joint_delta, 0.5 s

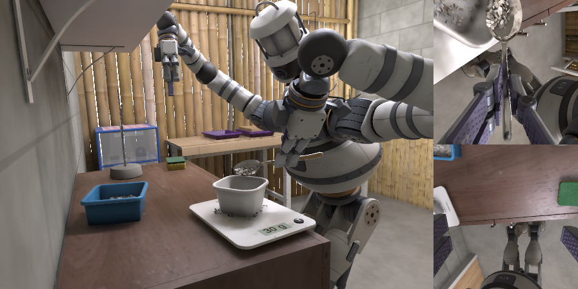R joints 161 35 85 69 130 106 -122, 437 -164 283, 7 30 -95, -21 -93 -31, 120. L joints 145 79 83 105 -41 -97 19, 326 270 123, -16 -60 -78, -25 -74 62, 8. Torso joints 350. Camera 681 743 245, -39 -91 -16, -91 40 -4

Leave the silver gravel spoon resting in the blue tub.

R502505501505501500501500 L461490469410597478448492
